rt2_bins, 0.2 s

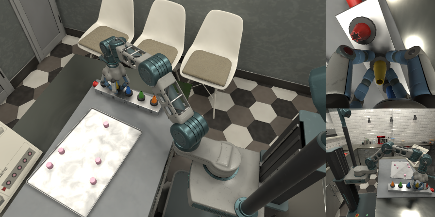R 644 -253 67, 0 0 -100, -96 -28 0, 36, tips 0 -29 156, 27 0 157, 0 26 157, -27 0 157. Base. Camera 228 496 993, 13 -59 -79, -96 -28 5

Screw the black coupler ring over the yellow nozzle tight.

0 127 128 128 128 128 124 222 128 128 128 128 128 128 128 128 128 128 128 128 128 128 128
